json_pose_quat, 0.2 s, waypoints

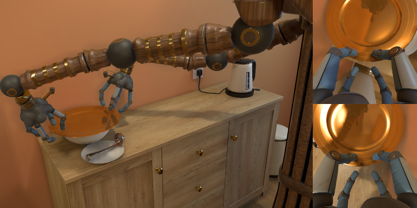R 783 327 921, 7 47 -88, 71 -64 -29, 69, tips 0 -44 179, 44 0 179, 0 44 179, -45 0 179. L 752 660 924, 15 -45 -88, -59 -76 29, 67, tips 0 43 179, 44 0 179, 0 -43 179, -43 0 179. Camera -401 1090 1526, 68 -61 -40, -68 -73 -3
{"right": {"position": [0.783, 0.327, 0.921], "rotation": [0.213, -0.898, -0.365, -0.125], "gripper": 0.069, "thumb": [0.000, -0.044, 0.179], "index": [0.044, 0.000, 0.179], "middle": [0.000, 0.044, 0.179], "ring": [-0.045, 0.000, 0.179]}, "left": {"position": [0.752, 0.660, 0.924], "rotation": [0.201, 0.926, -0.286, 0.142], "gripper": 0.067, "thumb": [0.000, 0.043, 0.179], "index": [0.044, 0.000, 0.179], "middle": [0.000, -0.043, 0.179], "ring": [-0.043, 0.000, 0.179]}}

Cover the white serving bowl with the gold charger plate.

{"right": {"position": [0.783, 0.316, 0.938], "rotation": [0.213, -0.898, -0.365, -0.124], "gripper": 0.068, "thumb": [0.000, -0.045, 0.179], "index": [0.045, 0.000, 0.179]}, "left": {"position": [0.749, 0.671, 0.949], "rotation": [0.201, 0.926, -0.286, 0.143], "gripper": 0.068, "index": [0.044, 0.000, 0.178], "middle": [0.000, -0.044, 0.179], "ring": [-0.043, 0.000, 0.178]}}
